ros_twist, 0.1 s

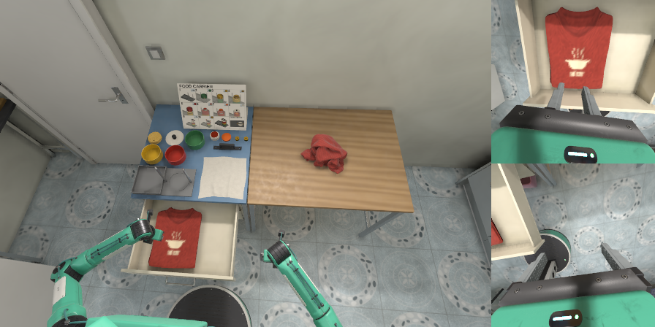R 391 -395 356, 0 0 -100, 0 -100 0, 110. L 472 195 300, 6 3 -100, -13 -99 -4, 36. Base. Camera 235 -329 1625, 45 7 -89, 7 -100 -5

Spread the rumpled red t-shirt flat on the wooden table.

right_twist: {linear: {x: 0.000, y: 0.000, z: 0.000}, angular: {x: 0.00, y: 0.00, z: 0.00}}
right_gripper: {position: 0.110}
left_twist: {linear: {x: 0.109, y: 0.032, z: 0.055}, angular: {x: -0.15, y: 0.22, z: 0.45}}
left_gripper: {position: 0.036}
cmd_vel: {linear: {x: 0.000, y: 0.000}, angular: {z: 0.00}}
